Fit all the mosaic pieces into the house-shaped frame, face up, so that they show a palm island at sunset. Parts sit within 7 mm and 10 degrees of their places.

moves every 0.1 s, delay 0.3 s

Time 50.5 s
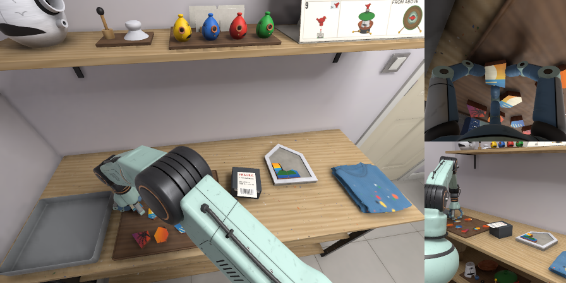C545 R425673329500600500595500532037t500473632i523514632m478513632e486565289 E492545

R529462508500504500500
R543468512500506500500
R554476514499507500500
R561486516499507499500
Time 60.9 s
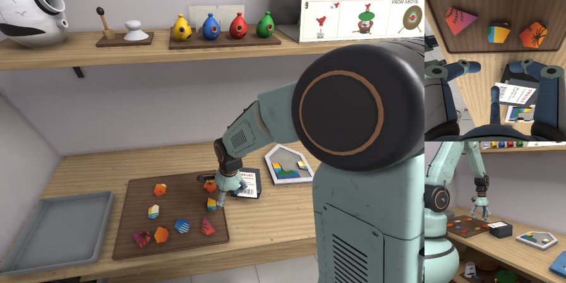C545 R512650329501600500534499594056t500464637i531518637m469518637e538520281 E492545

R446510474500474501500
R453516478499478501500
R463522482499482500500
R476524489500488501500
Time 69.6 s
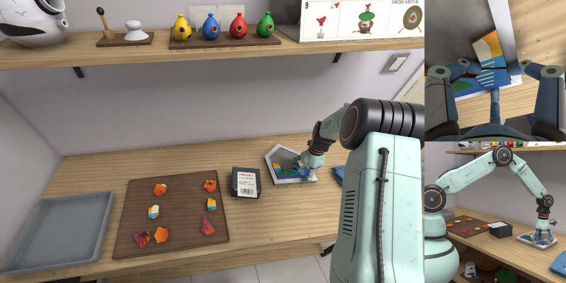C545 R610671368504600496571494430047t500466635i527514632m473515632e580553311 E492545

R500500499t500503499i499499500m502498499
R500498499t500501500i500500499m501500500
R500493499t500498502i502501501m498501500
R500487500m498501501
R498478499i501501502
R495470498500498500500t500499502i502502504m497502504
R485467494500496500500t500500501i502502503
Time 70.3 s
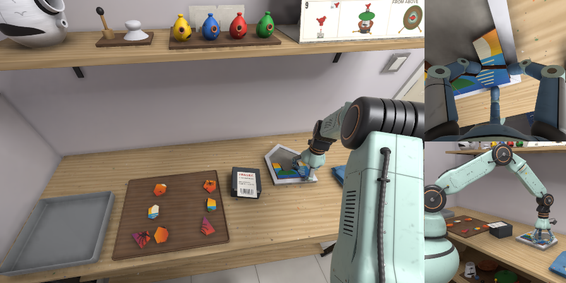C545 R610669368504600496571494430049t500464636i528515632m473515632e580552310 E492545

R474469490500493500500t500501500
R461474484500489501500t500501499
R452482480499487501500
R446491477499485501500
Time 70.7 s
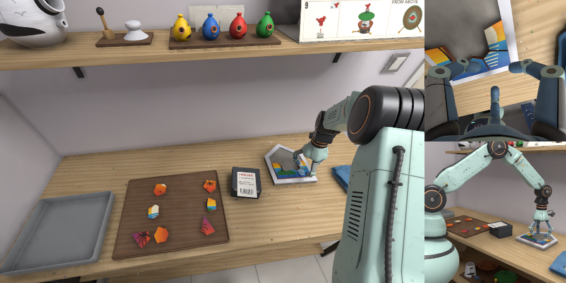C545 R605657366504600496574494433055t500464638i530517636m470517636e577544306 E492545

R443498476499484501500
R443500476499485502500
R442500476499485502500
R443500476500484502500
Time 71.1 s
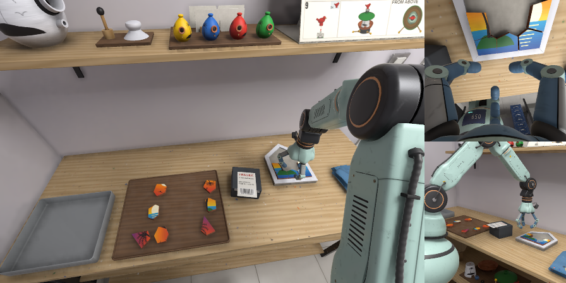C545 R584650357504600497586495450054t500465637i530517636m469517636e566532297 E492545

R442500476500484502500
R443499476499485502500
R443500476499485501500
R442500476500484501500
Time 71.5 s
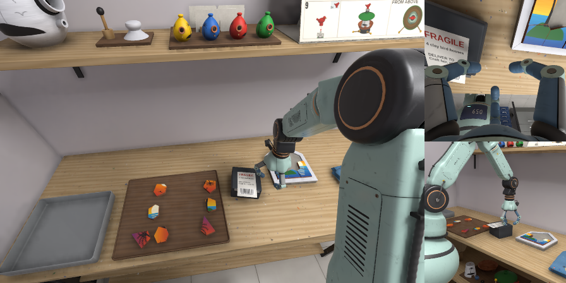C545 R559651346503600498596496472054t500465637i530517636m469517636e555525290 E492545

R443500476500484502500
R442500475500484502500
R442500476500484502500
R442500476499484502500
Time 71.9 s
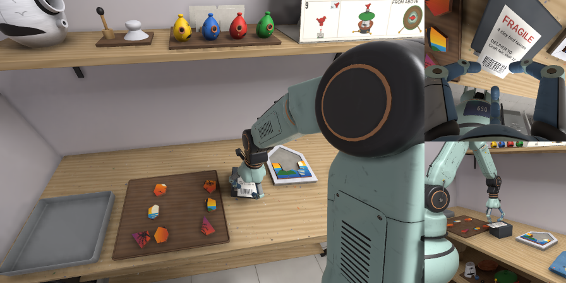C545 R534650336503600498600497495054t500465637i530517636m469517636e545521284 E492545

R441500476499484502500
R442500476500485501500
R442500476500485501500
R442500476500484502500
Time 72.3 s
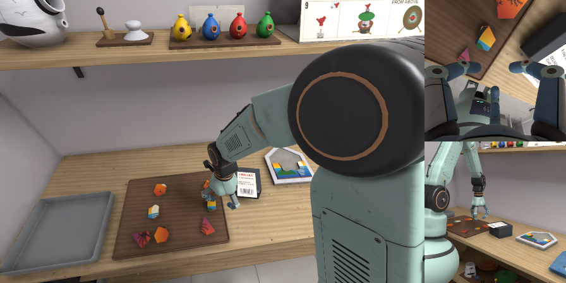C545 R509650325502600499598498520054t500465637i530517636m469517636e536520280 E492545

R442501477500484502500
R443505477500485501500
R445510477500485501500
R453515480500487501500
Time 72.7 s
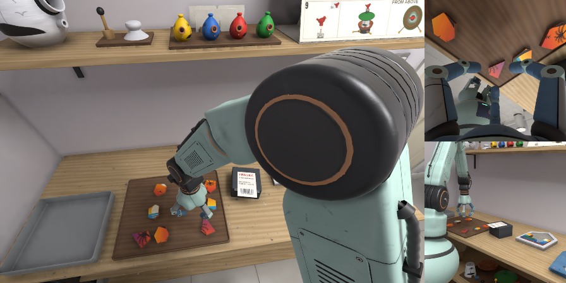C545 R484650314501600500591499542054t500465637i530517636m469517636e526521277 E492545

R461520484499490502500
R475522490499493502500
R487522495500496501500
R494517498
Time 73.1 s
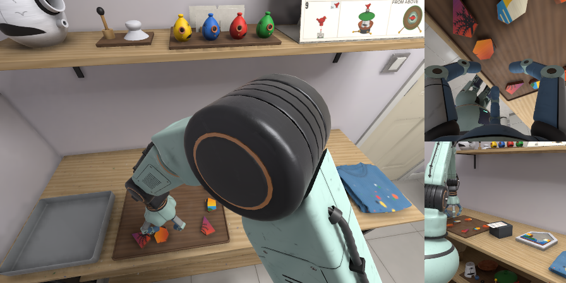C545 R462655305501600500580499560054t500465637i530517636m469517636e512527276 E492545

R498512500
hold
R501502500
hold
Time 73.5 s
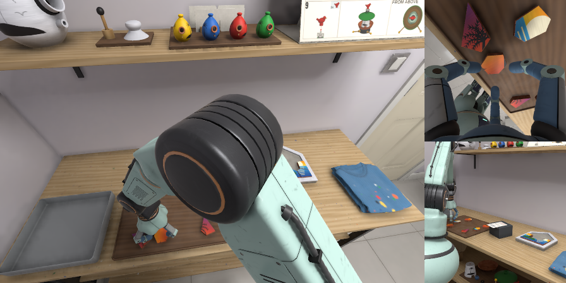C545 R456663303500600500577500564054t500465637i530517636m469517636e504533278 E492545

R500500500
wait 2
R500503500
R500506501
R499511501
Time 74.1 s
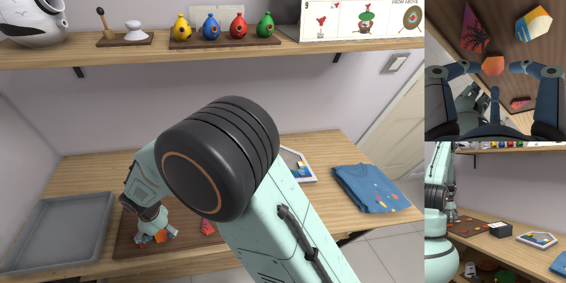C545 R456664303500600500577500564054t500465637i530517636m469517636e504534278 E492545

R499514501
R500514500
R500512500
R500509499
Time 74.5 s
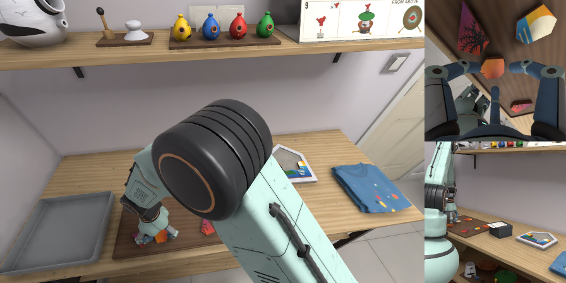C545 R456668303500600500577500564054t500465637i530517636m469517636e502536279 E492545

R500506500
hold
hold
Rt500503498i496498496m504498496
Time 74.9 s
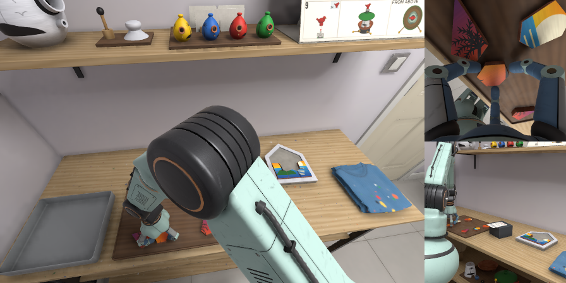C545 R456673303500600500577500564054t500465637i530517636m469517636e500539281 E492545

Rt500505496
Ri496498497m504498497
Ri496498499m504498499
Rt500498502i496498500m505497500
Ri499500500m501500499
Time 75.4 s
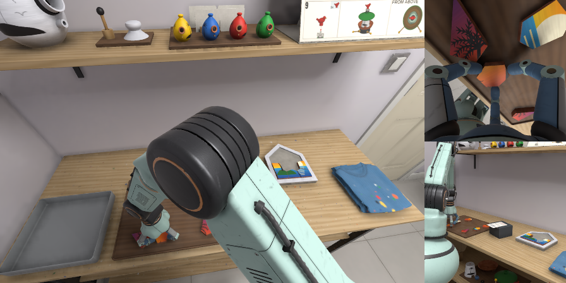C545 R456673303500600500577500564048t500468634i527515633m472516633e500539281 E492545

Rt500501501i496498498m504498498
Rt500503499i495498497m505498497
Rt500504498i494497498m506497498
Rt500504497i494497497m507496497
Rt500504498i493496497m508496497
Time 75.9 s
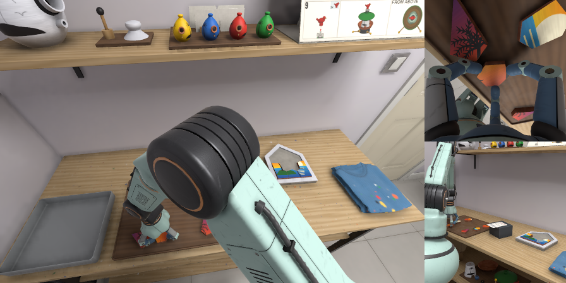C545 R456673303500600500577500564045t500467635i525514633m474515633e500539281 E492545

Rt500505498i492496496m508495496
Ri491496496m509495496
R500499500i490496495m510495495
R500494500t500506498i489495495m511494495
R500486500
R502475501500499500500
R505466503500498500500
R514463509500496500500
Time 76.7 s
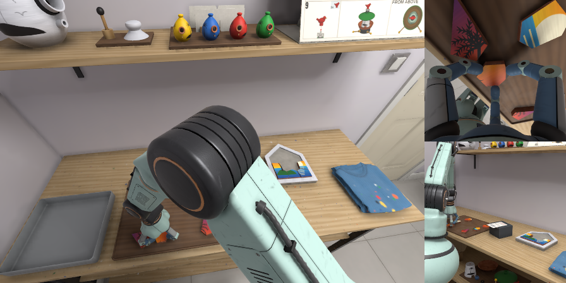C545 R456672303500600500577500564044t500468634i525514632m474515633e501538280 E492545

R525465516500493500500
R538472524500488500500
R547480530500485500500
R553490534500484499500
